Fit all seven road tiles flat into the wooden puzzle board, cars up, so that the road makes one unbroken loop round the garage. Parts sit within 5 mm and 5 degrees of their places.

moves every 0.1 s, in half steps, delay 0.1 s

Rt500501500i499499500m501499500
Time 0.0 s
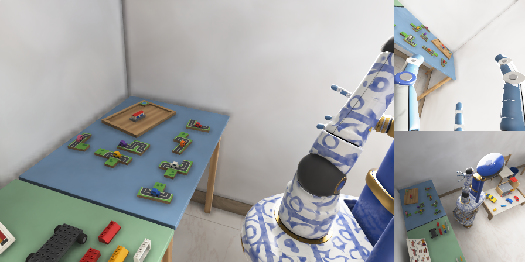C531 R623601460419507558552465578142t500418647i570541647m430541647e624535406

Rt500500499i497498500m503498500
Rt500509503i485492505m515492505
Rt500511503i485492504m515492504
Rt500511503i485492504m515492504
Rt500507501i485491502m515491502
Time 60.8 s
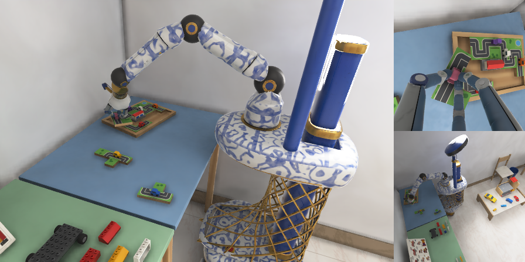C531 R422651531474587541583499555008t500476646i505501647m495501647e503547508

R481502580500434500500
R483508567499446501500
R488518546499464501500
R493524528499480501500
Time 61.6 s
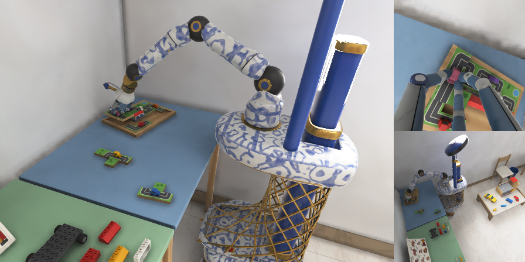C531 R417657546460588526552499585008t500476646i505501647m495501647e507553526

hold
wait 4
R501500499
hold
hold
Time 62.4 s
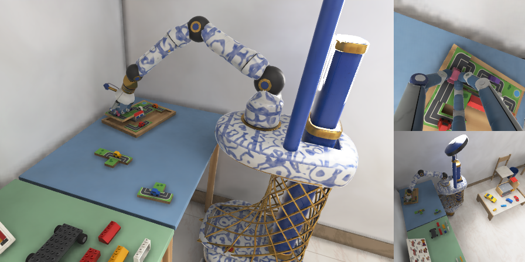C531 R417657546460588526552499585008t500476646i505501647m495501647e507553526

hold
R501500501
R501504501501502499500
R501510501
R501510501501502499500
R503510503
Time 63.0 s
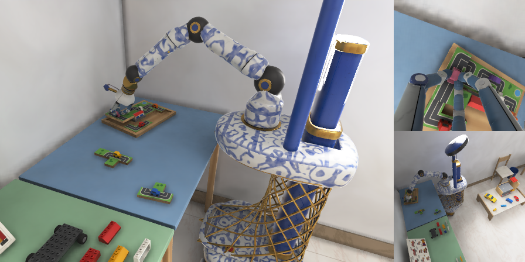C531 R418659546461588527553498585008t500476646i505501647m495501647e506554525

R503508503
R501510501500502500500
R501510501
R501508499
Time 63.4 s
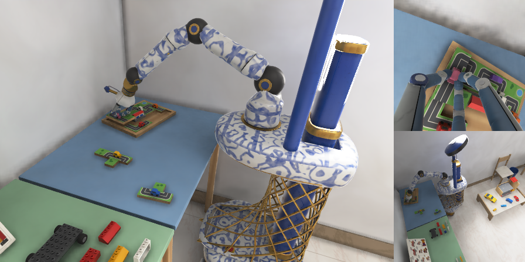C531 R418661546461588528554497584008t500476646i505501647m495501647e506555525

R501508499
R500510500
R500510500
R501508501
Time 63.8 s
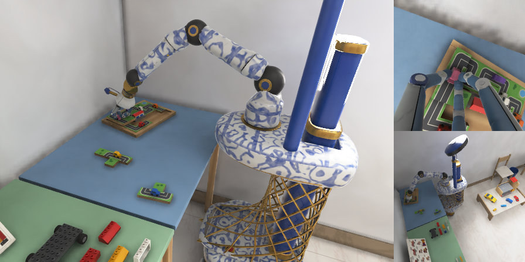C531 R418663546461588528554497584008t500476646i505501647m495501647e505556525

R503506500
R503504500
R503506500e496498490
R501508501e495502491
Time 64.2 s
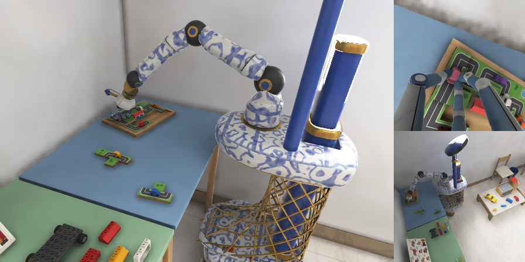C531 R418664547461588528554498584008t500476646i505501647m495501647e504556524

R499508501e496506496
R499508501e496508498
R500508500t500515494e497506500
Re497504500
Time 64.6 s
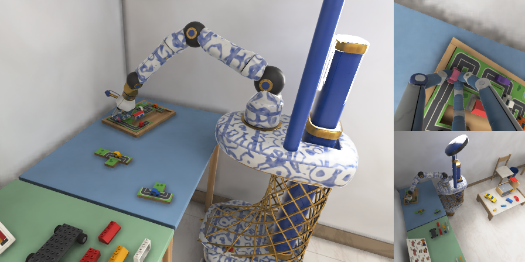C531 R418666547461588528554497584008t500476646i505501647m495501647e504557524

R500500500
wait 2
R500500500t500490500i504504500m496504500
Rt500491500
Rt500491500
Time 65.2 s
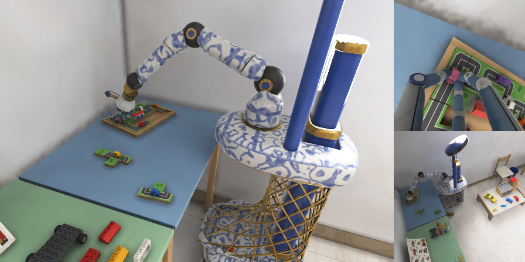C531 R418666547461588528554497584016t500469646i507503647m493503647e503558524

Rt500488500i504504500m496504500
Rt500487501
Rt500491501
hold
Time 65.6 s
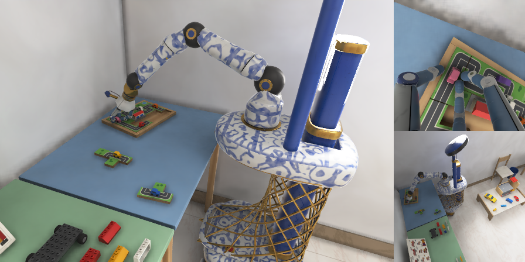C531 R418666547461588528554497584031t500456646i511507647m489507647e503558524

hold
hold
R500484500
R501468499
R502452496
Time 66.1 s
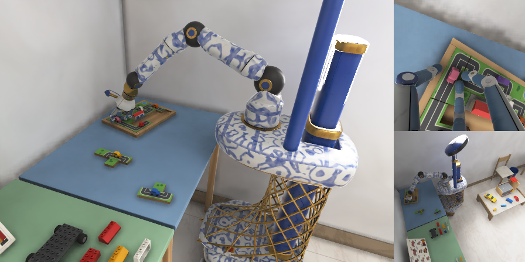C531 R418663547461588528554497584032t500455647i511507647m489507647e504556524

R503448486
R510454461499496501500
R520470430497492503500
R527484399491488505500
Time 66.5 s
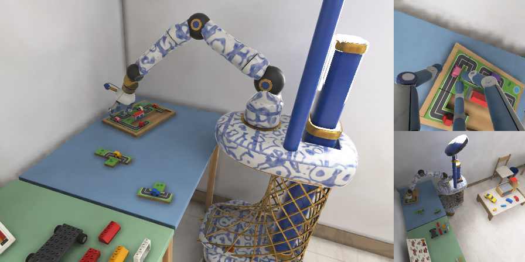C531 R420654539459587526552499586032t500455647i511507647m489507647e508547521

R532494373487486507500
R537500360486484505500
R539502356490486501500
R537502354500488497500
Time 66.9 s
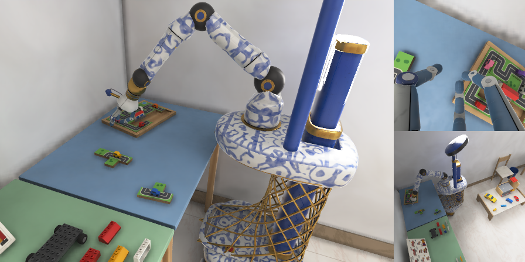C531 R426654514454587515543508590032t500455647i511507647m489507647e509539510

R537502357509490495500
R534504374512492495500
R527510399510494496500e500500426
R518520434506496497500
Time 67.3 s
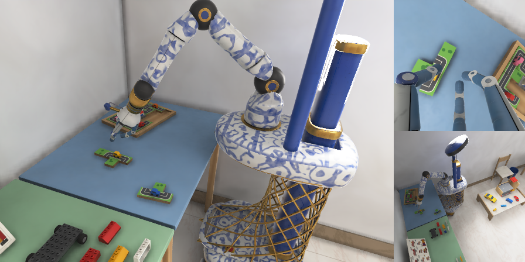C531 R434655484455588517537501593032t500455647i511507647m489507647e509535487

R510530464
R503530486500498500500
R502526496
R501516499
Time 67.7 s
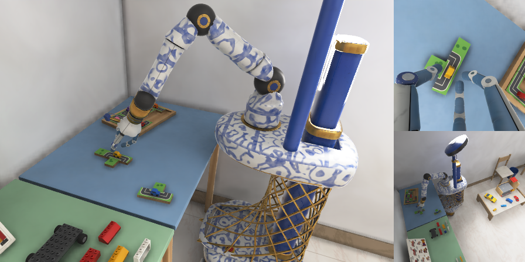C531 R435660479455588517535500594032t500455647i511507647m489507647e507538481

R500508500
hold
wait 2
R499506501t500505500i495497500m504497500
R499514501
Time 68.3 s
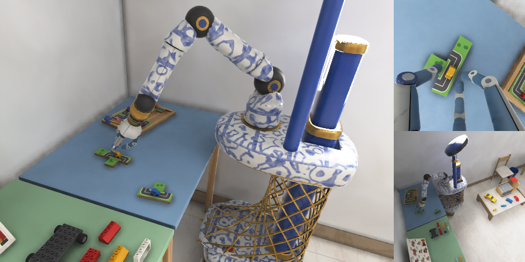C531 R435661479455588517535500594032t500455647i511507647m489507647e507539481

R499522501t500505500i495497500m505497500
R499524501t500505500i495497500m505497500
R500520500t500505500
R500516500t500505500i497498499m504498499
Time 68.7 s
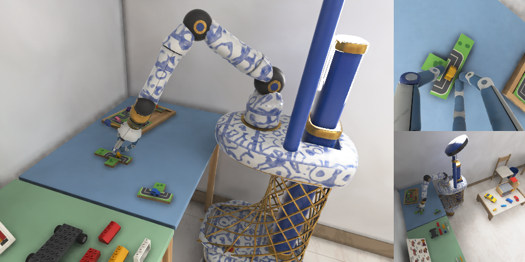C531 R434666480455588517535500594020t500462647i507504648m493504648e504542480

R500510497t500505500
R499506496t500505500
R497502494t500506500
R497500494t500506500
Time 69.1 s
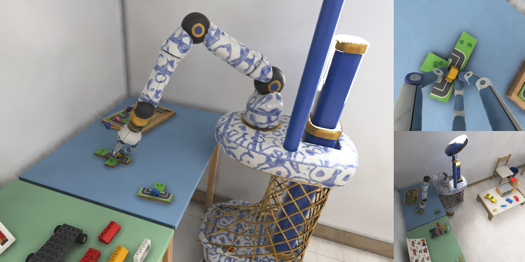C531 R434668479455588517535500594015t500468647i507502648m493503648e503544479

Rt500506500
Rt500506500
Rt500503499i493497497m506498497
Rt500509496i485492491m514493491
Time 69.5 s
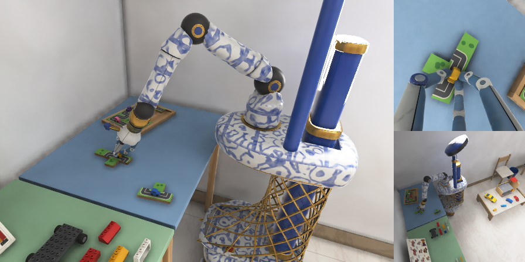C531 R434668478455588517535500594011t500474647i507503648m494503648e503544479

Rt500515493i478488484m522488484
Rt500517492i476487481m524487482
Ri476487481m524487482
Rt500517493m524488482
R500496500i475487481
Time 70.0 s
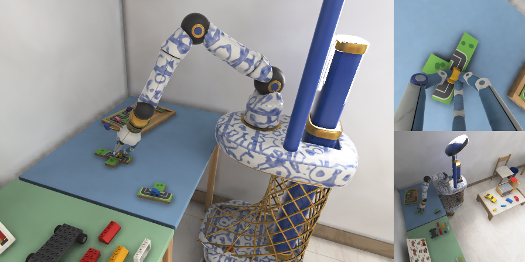C531 R434668478455588517535500594008t500476646i505501647m495501647e503544479

R500482500t500518492m525487481
R500466500
R500444503
R502432509500498500500
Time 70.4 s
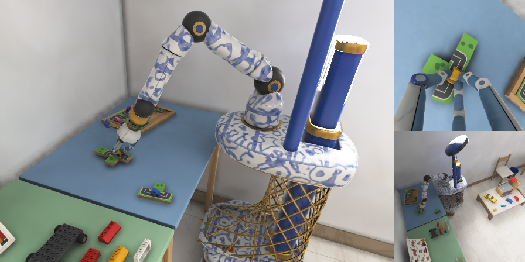C531 R434663478455588517535500594008t500476646i505501647m495501647e506539481

R505434526500488500500
R508446550500478500500
R508468574500466500500
R513486594499458501500
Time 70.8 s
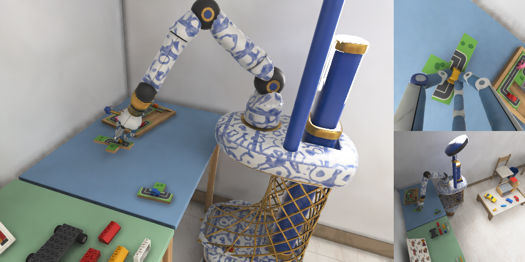C531 R435651485453587512525500597008t500476646i505501647m495501647e513531490

R516498610499450501500e518492603
R520502620499444501500
R520502634499440501500
R518500638499438501500
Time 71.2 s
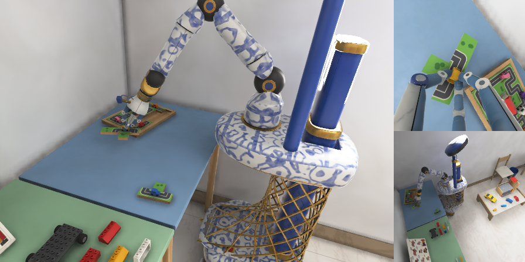C531 R438650508451587494488500599008t500476646i505501647m495501647e517530514

R518498638499436501500
R519500642497436500500e501546578
R519502642497436500500e494562576
R518502635499438501500
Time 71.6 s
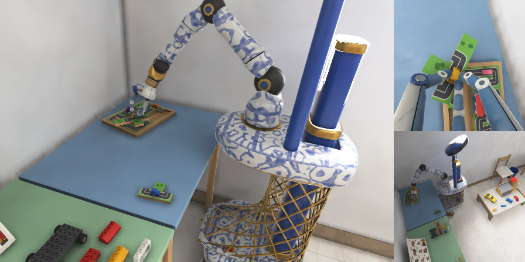C531 R443650536459587472445501583008t500476646i505501647m495501647e518539530

R516508618499444501500
R514514595499456501500
R510524561499472501500
R506528533500484500500
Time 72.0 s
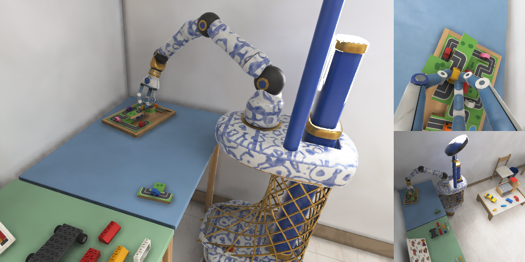C531 R446652557471586459420501560008t500476646i505501647m495501647e517552541

R500524511
R497516503
R499508499
R500504500
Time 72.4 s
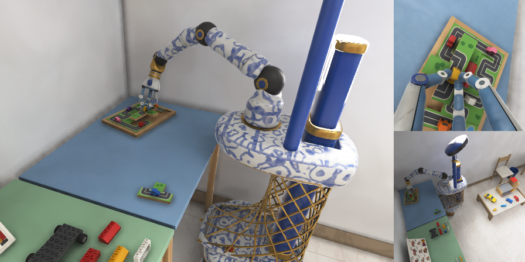C531 R447657561474586456416502554008t500476646i505501647m495501647e516560544

hold
hold
hold
R501502499
R501504499501500501500
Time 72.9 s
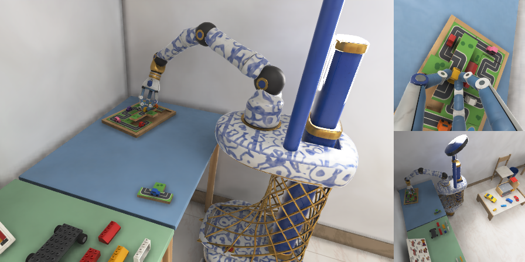C531 R447657561474586457416501554008t500476646i505501647m495501647e516560544

R501506501503502503500
R501508501
R501510501
R501510501500502500500
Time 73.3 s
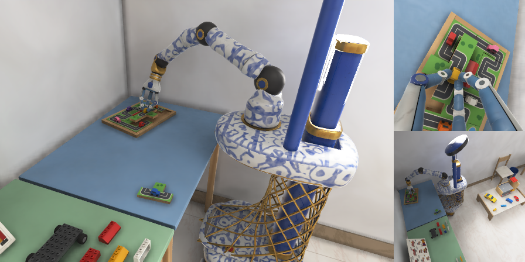C531 R447659562472586458416500555008t500476646i505501647m495501647e516560544

R501510501
R501510499
R500512500
R500510500
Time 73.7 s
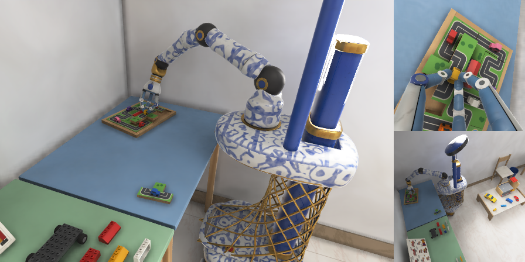C531 R447661562472586458417500555008t500476646i505501647m495501647e516561545

R500510500
R500510500
R499510499
R497506500
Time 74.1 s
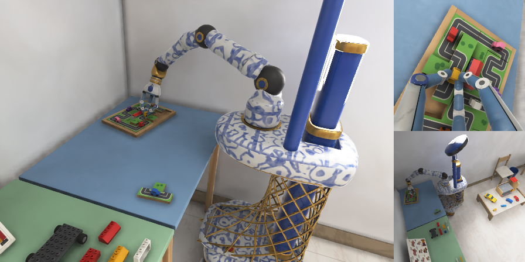C531 R447664562472586458417500556008t500476646i505501647m495501647e516563545

R496504498
R496504498
R499506499
R500510500
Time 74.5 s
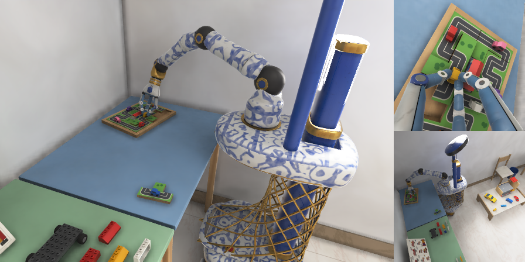C531 R446665562472586458417500555008t500476646i505501647m495501647e515565545

R500510500
R500506500500498500500
R500502500
hold
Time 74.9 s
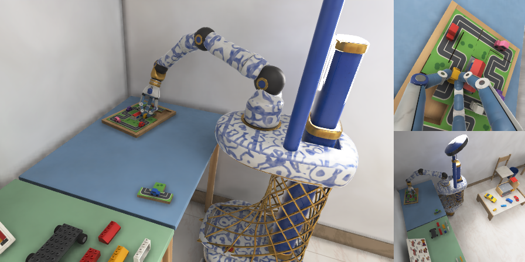C531 R446667562472586458416500555007t500476646i505501647m495501647e515566545

hold
Rt500489500i504504500m496504500
Rt500490500
Rt500490500i504504500m496504500
Rt500487500i504504500m495504500
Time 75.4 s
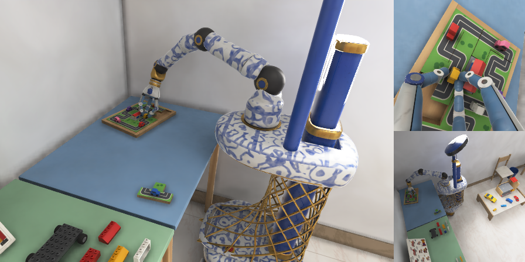C531 R446667562472586458416500555019t500466646i509504647m492504646e515566545

Rt500488500i504504499m495504500
Rt500493501i504504500m495504500
Ri504505500m494505501
Ri505506501m494505502
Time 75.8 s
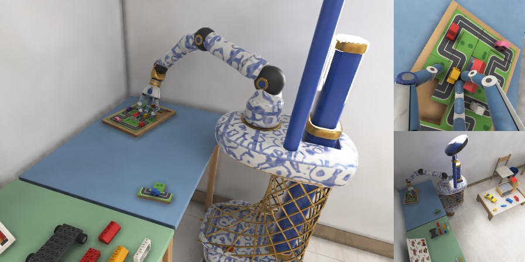C531 R447667561472586458416500555032t500456647i512506646m488507645e515566545

Rt500501500i504506502m494504503
Ri502505503m497502503
Ri497503502m500500502
Ri493501500m501498501
R497502500i493501500m501498501
R497490500i491501499m501498501
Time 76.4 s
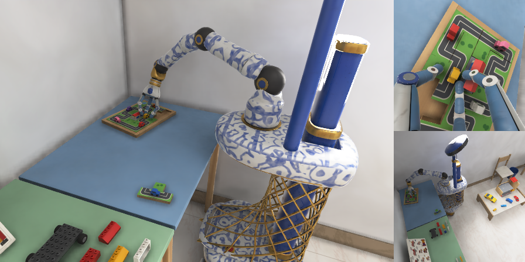C531 R447666562472586458416500555031t500456647i512506647m488506647e515566545

R499472499i494503499
R502452496501502499500i498503499m501501499
R503442489501504499500i504500500m502505499
R507452466504510499500t500499500i506499501m500502499
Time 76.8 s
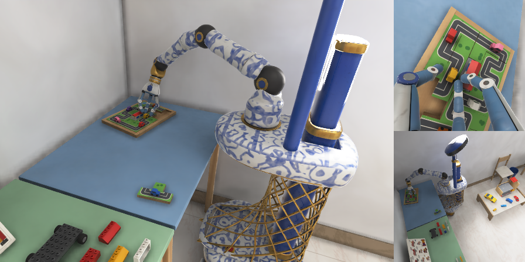C531 R446660561472587459417500556028t500457647i506509646m489506647e516558543

R514468438509516498500i505498501
R522482406517526498500
R529492384525534501500t500499500
R534498368529538506500
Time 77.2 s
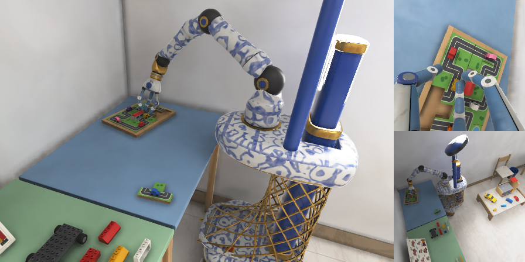C531 R449654546467590471426494567031t500456647i511506647m489507647e520538531

R537500363529540506500
R540502363522540507500
R541502364514538509500
R541500370501536507500
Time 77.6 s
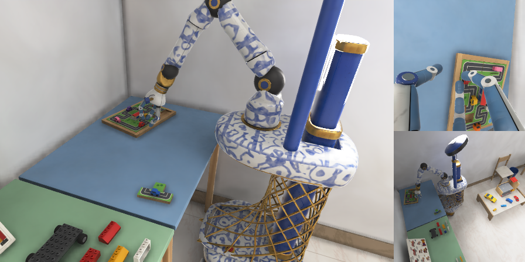C531 R455654522458591496446478581032t500455647i511506647m489507647e523528520

R537500371488532505500
R534500368477530502500
R533500370470528500500
R533500370469526496500
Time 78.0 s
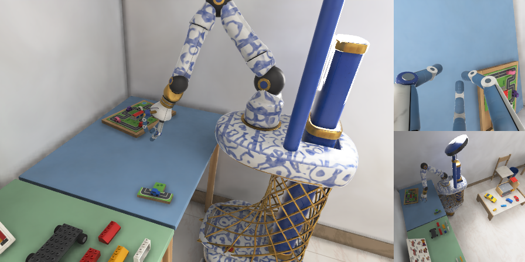C531 R464654491455589501471484594032t500455647i511506647m489507647e522528519

R533500367471528494500e468522480
R534500366478530493500e461524463
R534500368486532494500e453526437
R534500366496532498500e447528407
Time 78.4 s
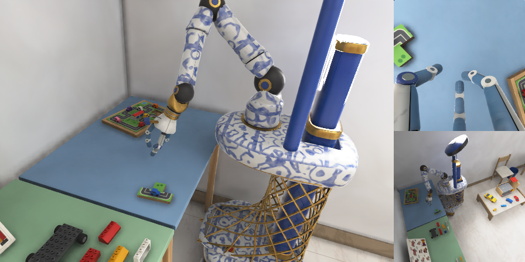C531 R470654467457590494489501599032t500455647i511506647m489507647e516532514

R533500367503534503500e450532386
R532502378507532505500e457538379
R529508395507528505500
R520520427504520504500
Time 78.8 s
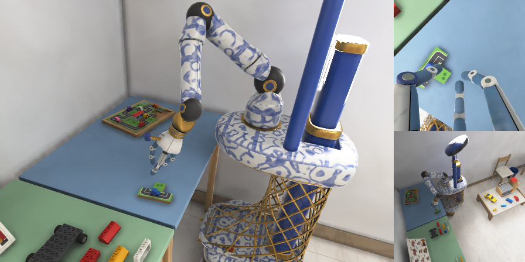C531 R477654440456590505513501599032t500455647i511506647m489507647e506539492

R512530457501512504500
R505530482
R503524494
R500514500
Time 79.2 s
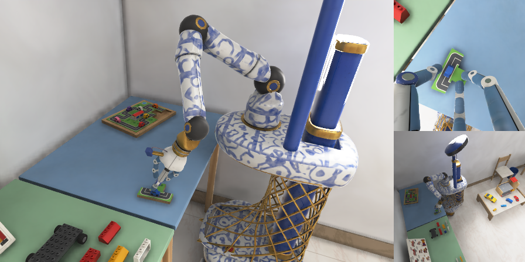C531 R480660429454588511523500597032t500455647i511506647m489507647e502547478

R500508500
hold
hold
hold
